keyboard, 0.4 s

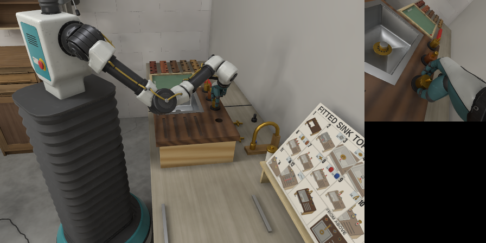R 170 601 1128, -1 100 -1, -8 1 100, 36, tips 15 22 124, 24 72 126, 7 73 125, -10 40 66, -21 39 60. Base. Camera 786, 0 54 84, 100 -1 0

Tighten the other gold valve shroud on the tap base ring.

> d1 w1 q17 x1
